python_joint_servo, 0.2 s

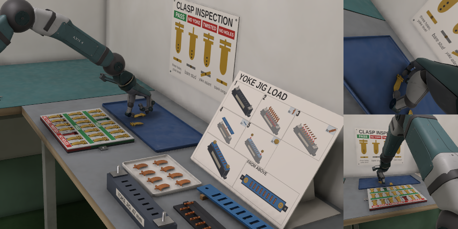R joints 64 41 84 17 -8, 369 -600 5, -7 -5 -100, 54 -84 0, 31, tips 16 15 107, 16 78 107, 6 44 74. Torso joints 475. Base. Camera -1359 -509 672, 93 -11 -35, -10 -99 6
arm.servo_j([1.110, 0.718, 1.472, 0.300, -0.143])
arm.gripper.move(0.031)
arm.move_thumb(0.016, 0.015, 0.107)
arm.move_index(0.016, 0.078, 0.107)
arm.move_middle(0.006, 0.044, 0.074)
torso.move(0.475)
base.move(0.000, 0.000, 0.000)

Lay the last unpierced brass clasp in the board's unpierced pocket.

arm.servo_j([1.110, 0.724, 1.474, 0.291, -0.141])
arm.move_thumb(0.015, 0.015, 0.107)
arm.move_middle(0.006, 0.043, 0.075)
